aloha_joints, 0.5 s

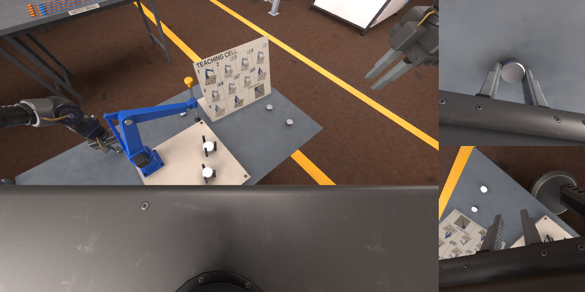R joints 150 50 -132 118 -81 35 59, 420 -390 402, 0 0 -100, -100 4 0, 28. L joints 83 63 -124 94 -50 -6 -37, 421 507 -9, 0 0 -100, -40 92 0, 35. Torso joints 809. Base. Head 0 64. Camera 112 0 657, 43 0 -90, 0 -100 0
[1.454, 1.101, -2.170, 1.633, -0.870, -0.097, -0.644, 0.32, 2.618, 0.866, -2.301, 2.060, -1.420, 0.602, 1.035, 0.26, 0.809, 0.000, 0.000, 0.000, 0.000, 1.121]

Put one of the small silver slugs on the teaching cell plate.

[1.513, 1.130, -2.153, 1.709, -0.943, -0.110, -0.608, 0.22, 2.618, 0.867, -2.302, 2.060, -1.420, 0.602, 1.034, 0.26, 0.809, 0.000, 0.000, 0.000, 0.001, 1.119]
